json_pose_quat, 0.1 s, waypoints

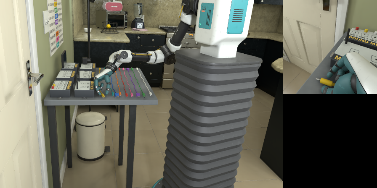R 454 -284 869, 5 56 -83, 100 -9 0, 10, tips 15 29 124, 15 64 125, 6 43 74, -10 40 66, -21 39 60. Base. Camera 844 941 1338, -42 -84 -34, -90 43 6
{"arm": {"position": [0.454, -0.284, 0.869], "rotation": [0.199, -0.706, -0.644, -0.217], "gripper": 0.010, "thumb": [0.015, 0.029, 0.124], "index": [0.015, 0.064, 0.125], "middle": [0.006, 0.043, 0.074], "ring": [-0.010, 0.040, 0.066], "little": [-0.021, 0.039, 0.060]}, "base": [0.000, 0.000, 0.000]}

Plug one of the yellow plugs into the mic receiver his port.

{"arm": {"position": [0.454, -0.284, 0.863], "rotation": [0.198, -0.708, -0.643, -0.217], "thumb": [0.014, 0.028, 0.124], "index": [0.016, 0.064, 0.126], "middle": [0.006, 0.044, 0.075]}, "base": [0.000, 0.000, 0.001]}
